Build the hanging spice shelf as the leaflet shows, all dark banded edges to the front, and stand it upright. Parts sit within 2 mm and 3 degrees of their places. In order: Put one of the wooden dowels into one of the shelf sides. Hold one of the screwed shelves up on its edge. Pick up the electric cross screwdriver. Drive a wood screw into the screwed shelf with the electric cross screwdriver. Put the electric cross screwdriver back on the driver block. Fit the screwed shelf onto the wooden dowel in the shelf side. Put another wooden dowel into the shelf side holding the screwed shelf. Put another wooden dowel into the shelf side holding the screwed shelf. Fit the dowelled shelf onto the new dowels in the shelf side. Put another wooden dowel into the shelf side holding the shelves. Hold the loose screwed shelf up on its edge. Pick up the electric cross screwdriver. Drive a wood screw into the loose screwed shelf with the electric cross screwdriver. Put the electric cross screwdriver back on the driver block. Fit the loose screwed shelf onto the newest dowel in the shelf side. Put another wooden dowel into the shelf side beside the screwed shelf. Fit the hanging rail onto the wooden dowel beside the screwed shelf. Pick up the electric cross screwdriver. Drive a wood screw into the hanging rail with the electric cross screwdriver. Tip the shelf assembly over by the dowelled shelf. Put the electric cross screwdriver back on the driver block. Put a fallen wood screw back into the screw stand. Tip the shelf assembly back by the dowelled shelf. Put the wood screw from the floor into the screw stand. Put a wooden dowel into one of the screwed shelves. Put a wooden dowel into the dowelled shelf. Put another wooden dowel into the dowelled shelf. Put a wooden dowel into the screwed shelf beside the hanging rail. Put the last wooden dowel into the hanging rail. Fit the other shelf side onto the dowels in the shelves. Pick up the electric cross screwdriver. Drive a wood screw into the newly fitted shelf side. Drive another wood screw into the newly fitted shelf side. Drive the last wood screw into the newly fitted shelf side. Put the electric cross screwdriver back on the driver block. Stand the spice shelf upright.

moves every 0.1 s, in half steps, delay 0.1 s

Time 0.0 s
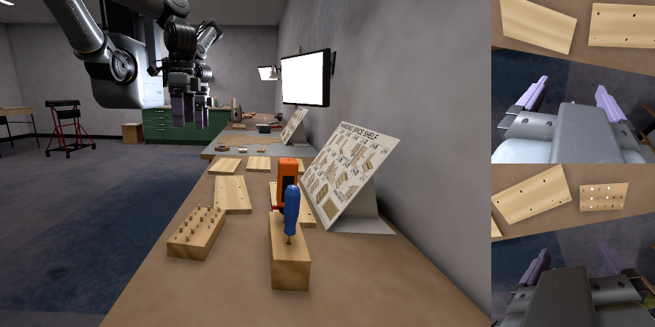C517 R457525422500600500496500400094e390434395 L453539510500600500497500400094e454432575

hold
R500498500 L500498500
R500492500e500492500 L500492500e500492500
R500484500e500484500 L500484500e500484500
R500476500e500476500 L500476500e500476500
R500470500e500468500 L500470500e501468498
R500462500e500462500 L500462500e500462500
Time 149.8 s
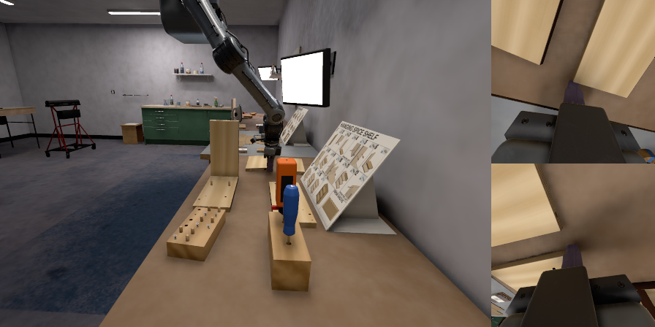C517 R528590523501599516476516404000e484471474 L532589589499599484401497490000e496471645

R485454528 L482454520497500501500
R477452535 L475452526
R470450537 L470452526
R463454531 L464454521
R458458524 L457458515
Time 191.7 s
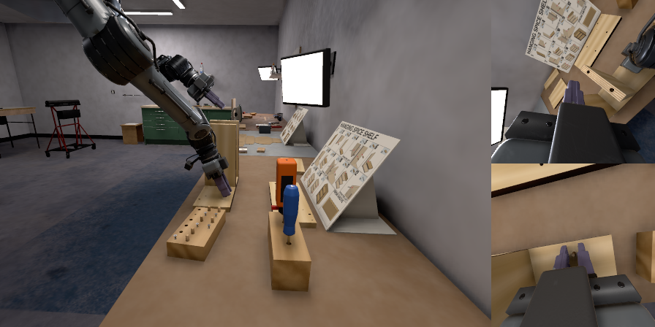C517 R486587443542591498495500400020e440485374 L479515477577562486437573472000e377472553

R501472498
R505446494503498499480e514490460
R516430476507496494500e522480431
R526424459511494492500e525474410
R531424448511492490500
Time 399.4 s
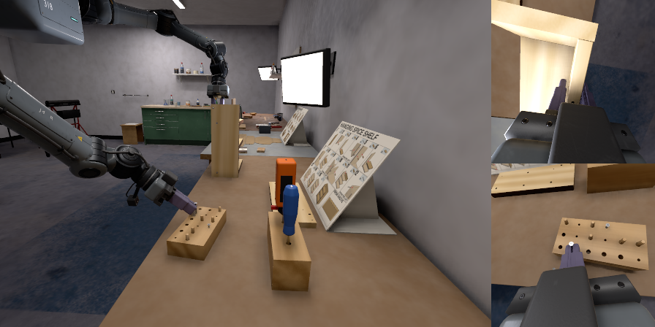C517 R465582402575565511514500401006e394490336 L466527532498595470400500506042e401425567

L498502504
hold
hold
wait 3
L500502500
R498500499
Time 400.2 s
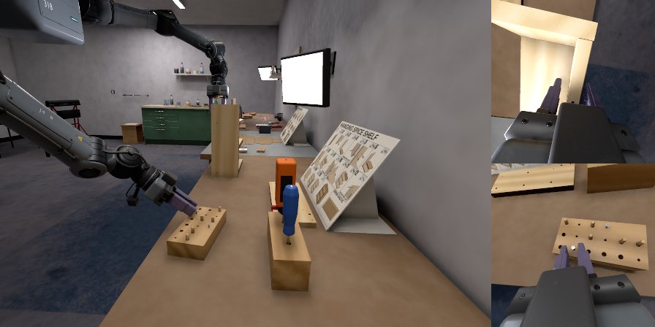C517 R465582402575565511514500401020e394490336 L466528533499595470400500505045e401426567

hold
hold
hold
R486476498 L499464511
R473452496500500500480 L501428522
R492436498505498503500e506460459 L499416530496498500500
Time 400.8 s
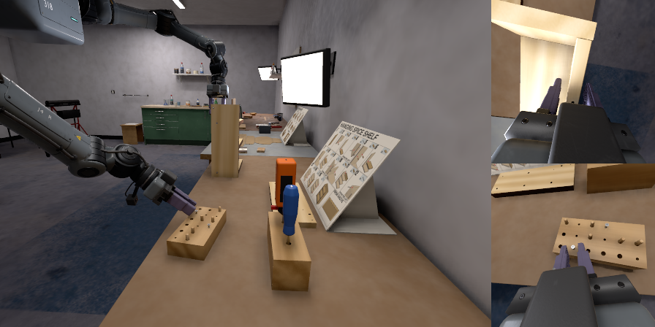C517 R463578401575565511514500401020e393487332 L466522534499595470400501505045e399422569

R521424503513498506500 L490426531491496500500
R542416504515496509500 L478452534482492500500
R549418510517494510500 L465480537471486500500e440506543
R553418509519496511500 L459492536468484498500
R557416511521496512500 L459492536468484498500
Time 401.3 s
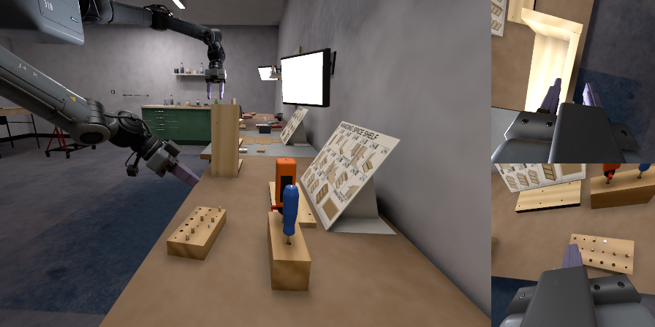C517 R470557403570568521517514402000e397472321 L460509544502589455400501497045e385420579

R557416509519494511500 L461492537466482497500
R552422507517496510500 L460492539466482497500
R531454504512498508500 L461492537468484498500
L462492535467482500500
R499500502 L465496532467482500500
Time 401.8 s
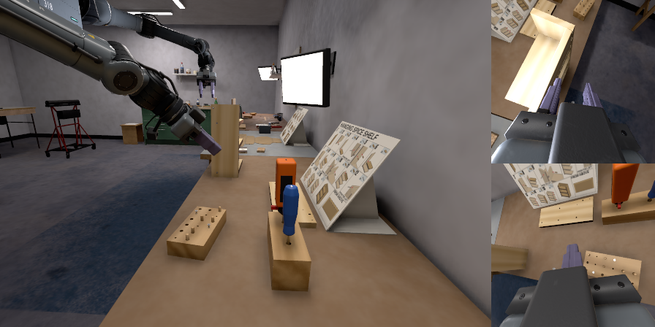C517 R482540404563570533518529406000e401464318 L449506554513571431402500480045e367427588

L471498528469482501500
L476502522469480501500
L481506517468480503500
L486512511469478505500
L496516505471478506500
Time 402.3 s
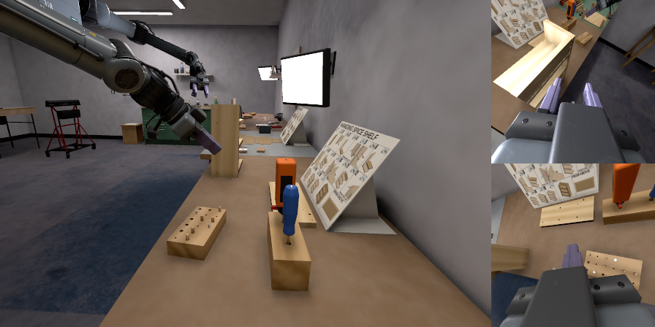C517 R482540405563570533518529406000e401464318 L442507560527548416407489464045e355434590

L498520499472478507500
L503524495472478507500
L506528492472476509500
L512530488473476511500
L513532486473476511500
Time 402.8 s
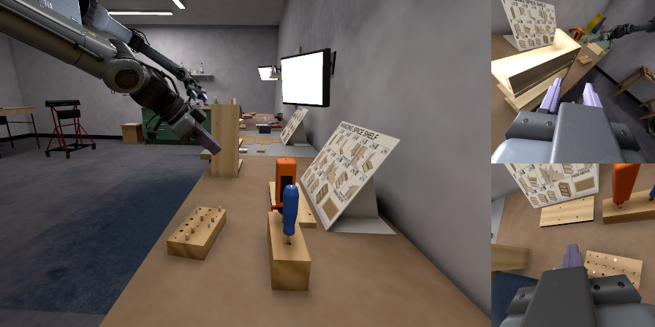C517 R482540405563570533518529406000e401464318 L442513559542528414418470451045e350444589

L514532484473476510500
L514534484473476511500
L513532486473478510500
L509520491484486506500
hold
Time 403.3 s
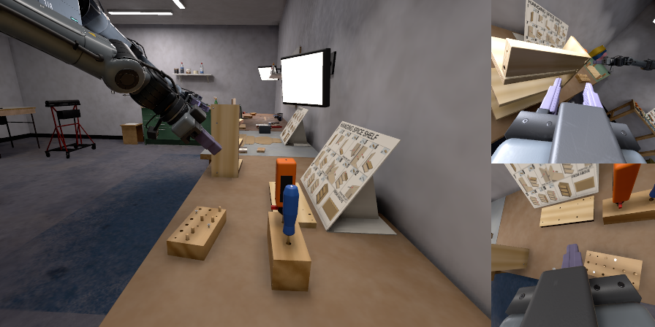C517 R482540405563570533518529406000e401464318 L446522555557512419433450446045e347457586

hold
hold
hold
hold
L506514496489490506500
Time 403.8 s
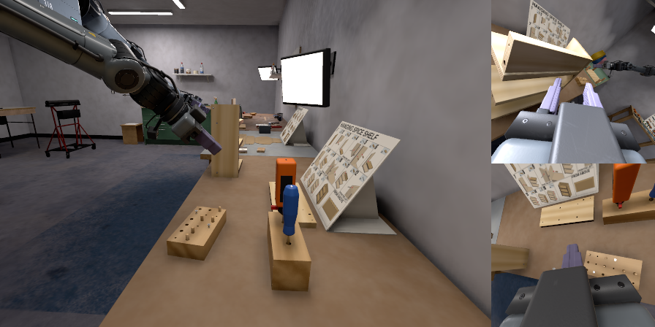C517 R482540405563570533518529406000e401464318 L446522555558512419433449445045e347457586

L511528490476480509500
L512538484473478511500
L513536486473476511500
L514532489473476511500
L512534488473476511500e493548472
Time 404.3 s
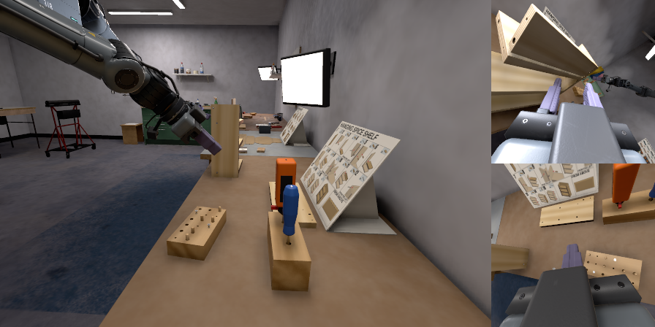C517 R482540405563570533518529406000e401464318 L449530552571501429449432447045e345471579

Re504496500 L512534488473476510500
L512536488473478510500
L512536488473478511500
L514536489473476511500
L513536491474476512500
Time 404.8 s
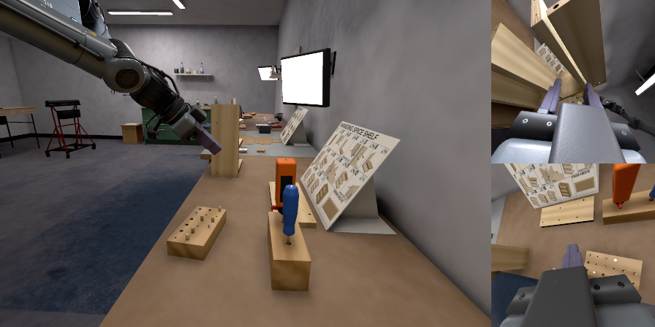C517 R482540405563570533518529406000e402464318 L453539549584494447467415459045e342483570

L511538490474478512500
L511536490473478511500
L512536488473478511500
L511538490473476511500
L511538492473476511500
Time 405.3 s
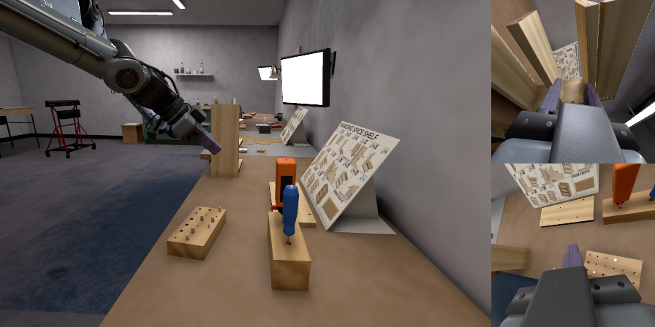C517 R482540405563570533518529406000e402464318 L456550546594493468485404477045e340494559

L510538489474478512500
L510538489475478510500
L510540489474476512500
L509538491475478510500
L507522494484486506500
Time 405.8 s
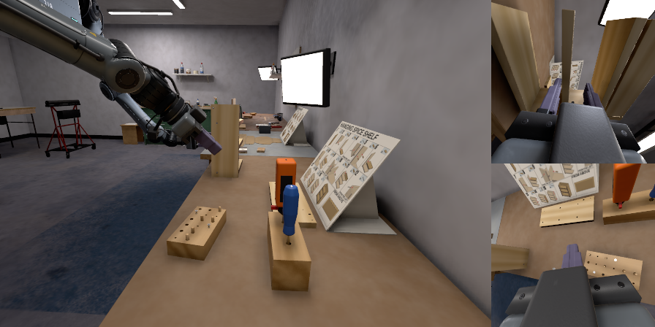C517 R482540405563570533518529406000e402464318 L459560543600498490498400500045e339502547

hold
hold
hold
hold
hold
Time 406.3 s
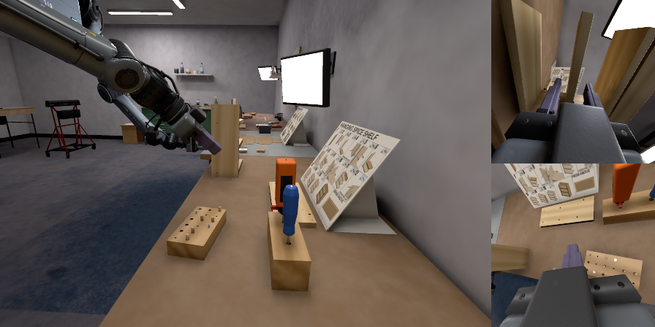C517 R482540405563570533518529406000e402464318 L460562543600500495500400505045e339503545

hold
L529498496e527500499
L562496491
L588494491
L592500492
R500500500 L575500495
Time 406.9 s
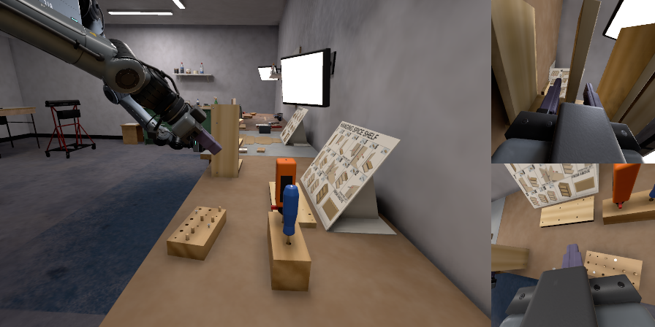C517 R482540405563570533518529406000e402464318 L474562541600499495500400505045e354504541

L550500497
L522500499
L506500501
hold
L500500500499500502460
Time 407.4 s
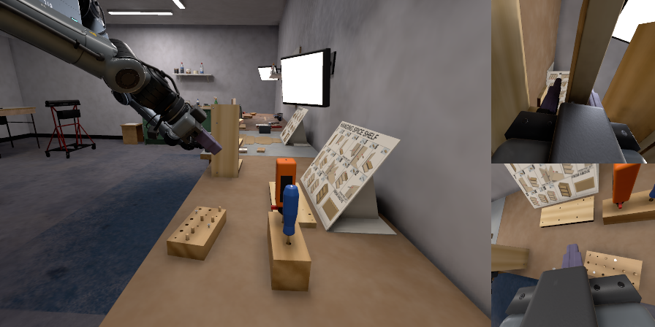C517 R482540405563570533518529406000e402464318 L483562541600500495500400505045e361504538

L500500500499500502460
L500500500500500500460
hold
L500500500500500500460
hold
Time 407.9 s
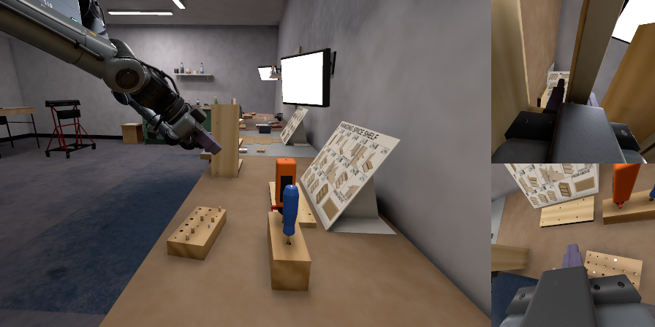C517 R482540405563570533518529406000e402464318 L483562541600500495500400505022e361504538

hold
hold
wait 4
L498486486513500500500
L497470468527500499500
L499462455536502499500
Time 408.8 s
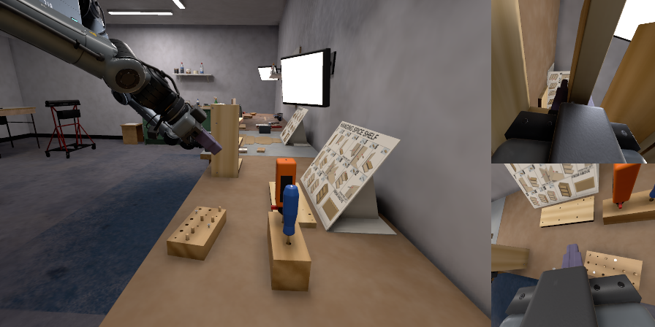C517 R482540405563570534518529406000e402464318 L483559538600500496500400496022e358504539

L500462449538502500500e487490527
L499466446538502500500
L499470445538502500500
L500474443536502499500
L501478441536502499500
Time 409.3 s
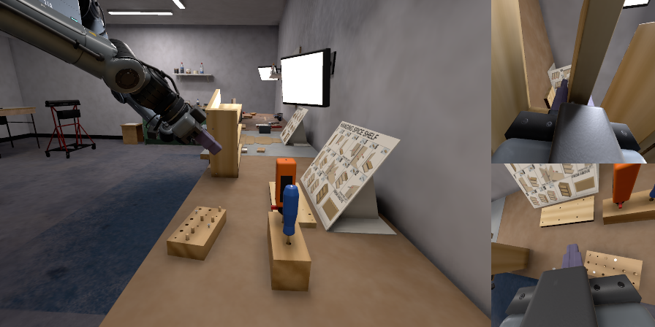C517 R482540405563570534518529406000e402464318 L482550523600500496498408462022e356503543

L499484440536502499500
L500488438536502499500
L502492439536500499500
L502496439536500499500e519506483
L503500442534500498500
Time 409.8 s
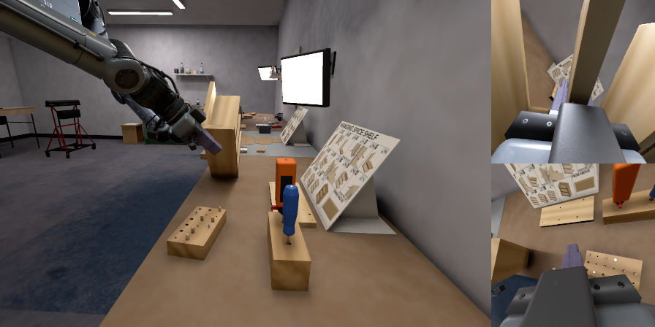C517 R482540405563570533518529406000e402464318 L482546506600500496497427432022e358504540

L502504444534500498500
L504508444534500498500
L506512445533500500500
L505516447531500499500
L506520450531500499500
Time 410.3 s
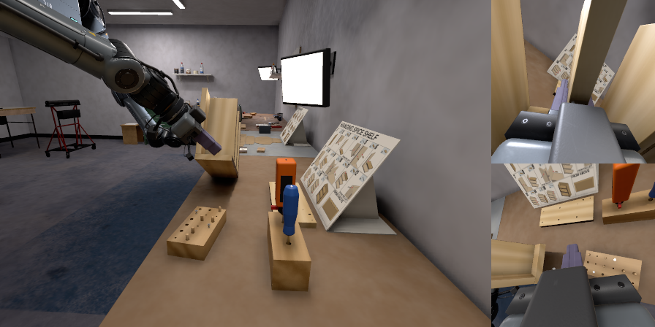C517 R482540405563570533518529406000e402464318 L481549490600500496496456410022e363507530

L503522446529500500500
L503520446527500499500
L502522448527500499500
L502522448526500501500e523500442
L502524453524500500500e523496438
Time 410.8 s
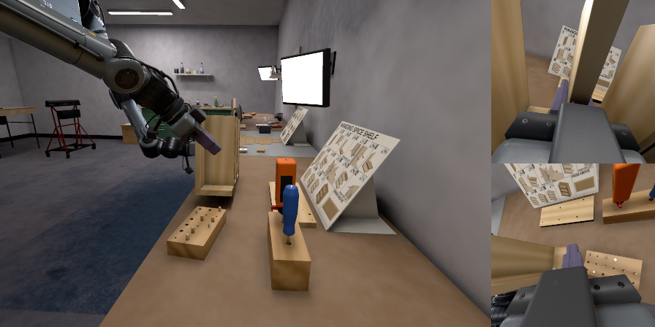C517 R482540405563570533518529406000e402464318 L481557476600500496496490401022e369508514

L503522461521500499500e518496438
L503510479512500499500e511498463
Le503500493
hold
hold
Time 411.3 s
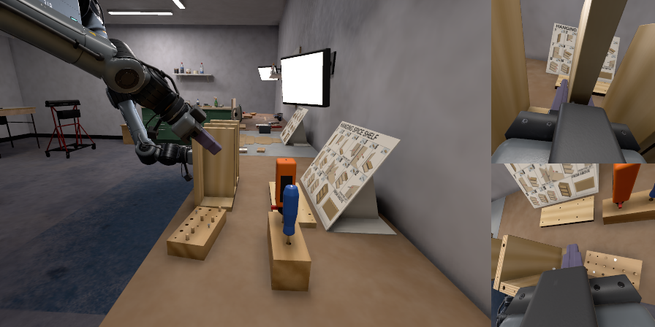C517 R482540405563570533518529406000e402464318 L481560470600499496496500400022e371507505

R491462500 L502504501501500503523
R482426500
R480412500
R479414501
R479412501
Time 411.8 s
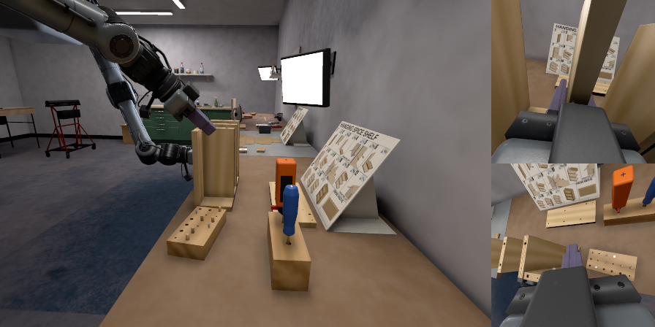C517 R478522405563570533518529406000e400455313 L482560470600500496496500400041e371507505

R479420501
R487452500 L497504501
R496484500 L491502500500500500500
L461502504
L428502504
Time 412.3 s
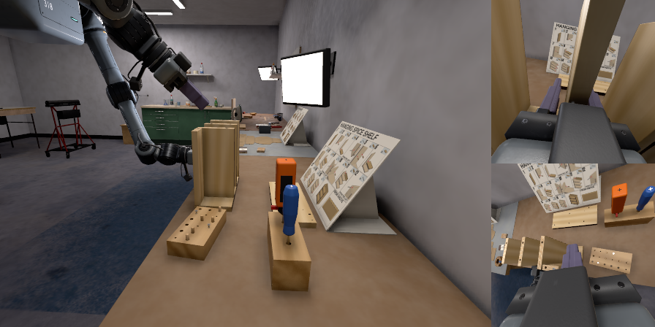C517 R475511405563570533518529406000e400450311 L478560470600500496496500400045e369508507

L410500504
L412498503502500501460
L422488510510504502460e458502566
L432476517520510505460
L443468526528512506500
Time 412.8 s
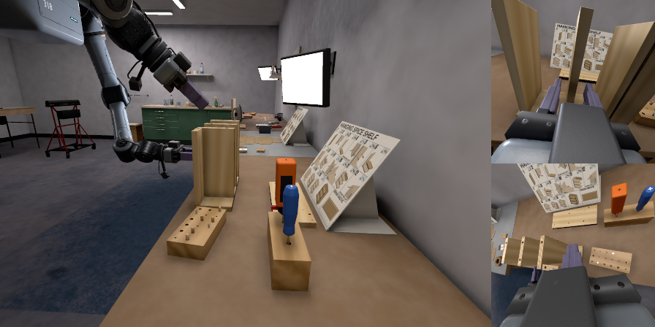C517 R475511405563570534518529406000e400450311 L456558473600504493493508401036e355509526

L452464526532514508464
L465462528532516508500
L478462534532516508500
L490462535533516509500
L498462537532514511500
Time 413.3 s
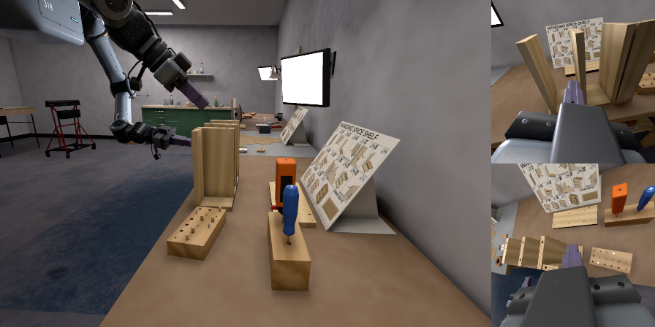C517 R475511405563570534518529406000e400450311 L447548481597516482477536410000e353499551

L506462538531514510500
L510464540532516508500e517440568
L512464541533516509500
L514464542532514511500
R500500500 L518464542531514510500
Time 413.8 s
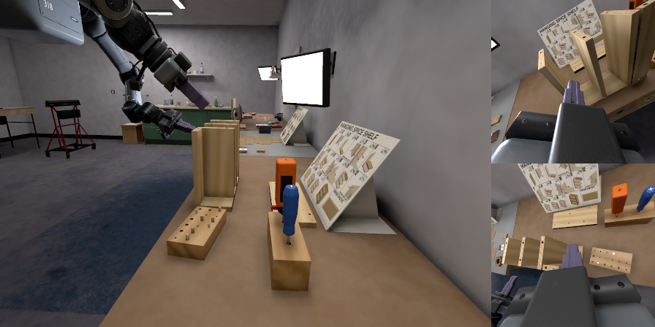C517 R475511405563570534518529406000e400450311 L449538493592532477462559429000e356483569

L522464543531516510500
L532464546532516511500
L541464548532514511500
L552464549532514511500
L560462550532516511500
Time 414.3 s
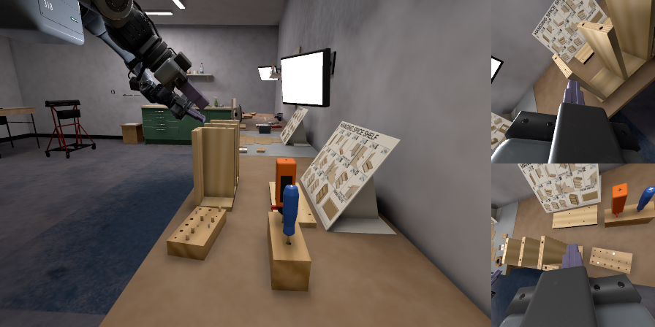C517 R475511405563570533518529406000e400450311 L459528505585548477447572456000e359466580

L569464555532516511500
L568466554531514510500
L541478535519508507500
hold
hold
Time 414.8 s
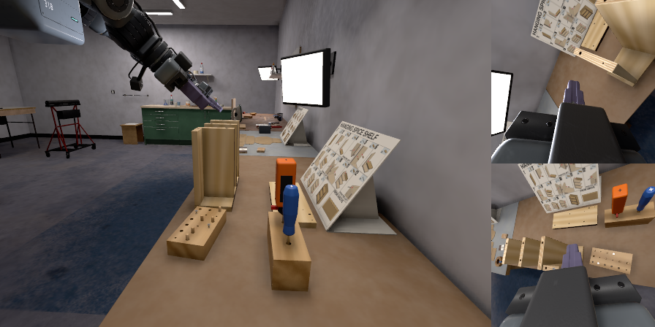C517 R475511405563570533518529406000e400450311 L472521516579557480439576477000e365457583

hold
hold
hold
L501502498
L502502496
hold
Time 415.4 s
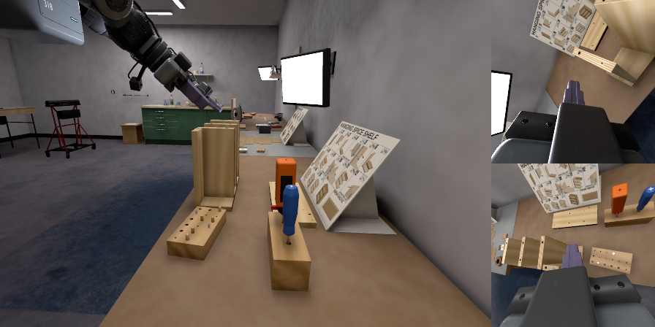C517 R475511405563570533518529406000e400450311 L472521515579558480439576477000e365457582

hold
hold
B501502502
B502507508
B504514516
B507522525
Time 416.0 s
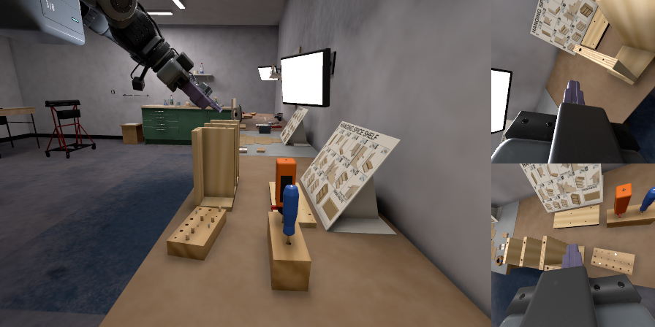C517 R476511411562570535520529406000e403450316 L471521521580558482440576475000e362457586

B509530533
B510537541
B512544548
B513549555
B514554560
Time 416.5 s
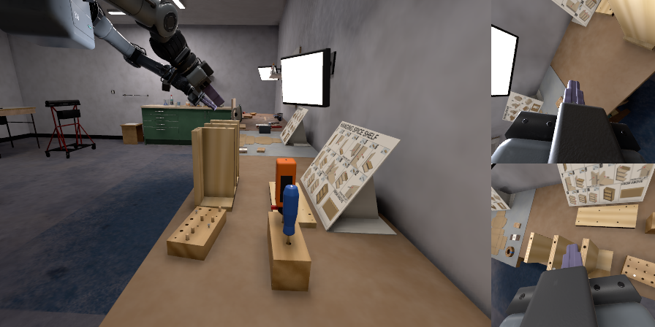C517 R481511456556570545535529411000e425450350 L457521563582557495445576466000e339457609

B515559565
L497500501 B515562569
B515565572
B516567574
B517568575
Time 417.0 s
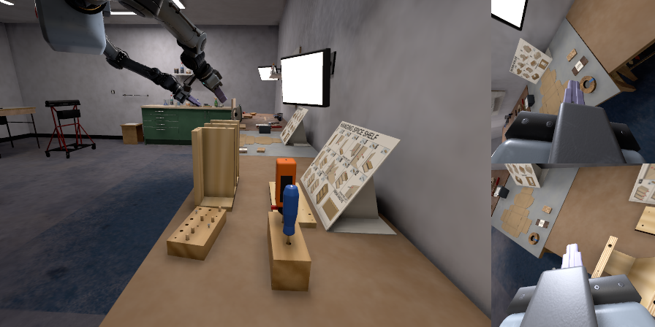C517 R472511528542570558558529424000e446450411 L421521625580558517456576452000e295457638

B516567575
B516567574
B516565572
B515562569
B514559566
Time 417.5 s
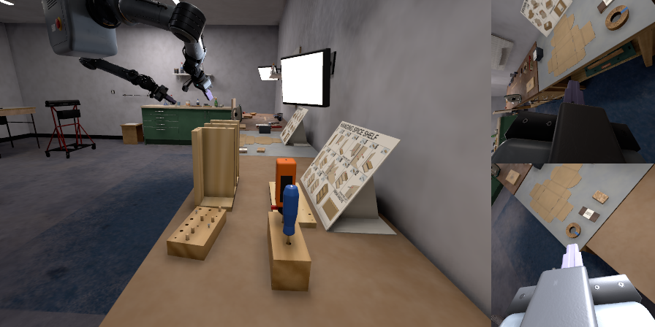C517 R443511598524570567577529443000e451450478 L367521677572557539471576442000e243457655

B514555561
B513550555
B512544549
B510537542
B508530534
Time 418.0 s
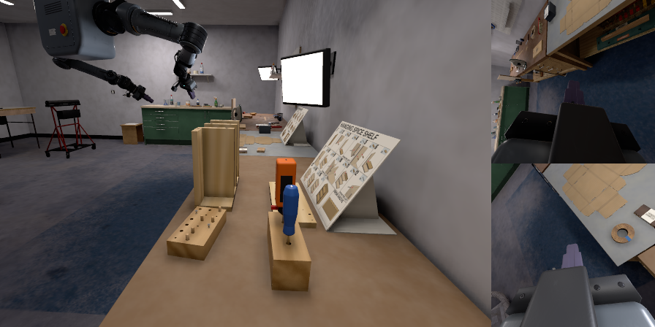C517 R410511642510570571587529459000e442450527 L319521704563558553483576437000e202457657

B507523526
B505516518
B503508510
hold
hold
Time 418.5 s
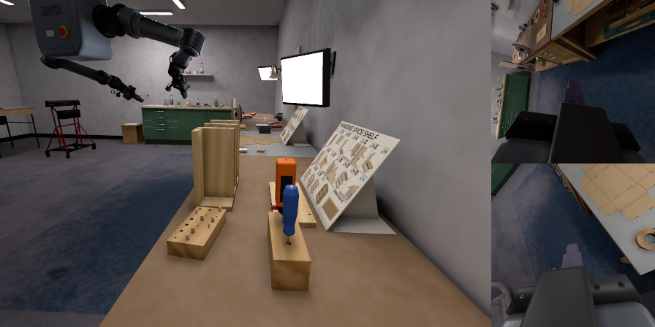C517 R399511654506570571589529465000e438450540 L305521710559558556487576436000e191457656

hold
hold
hold
hold
R497530470489490495522
R494560438478480490500
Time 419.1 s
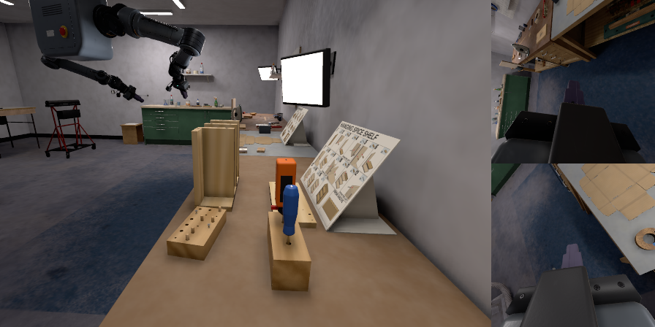C517 R399512653505571571589528465000e438450539 L305521710559558556487576436000e191457656

R495572425475476488500
R495572427472476489500
R494570429472476489500
R495570427474476490500
R497570426475476488500
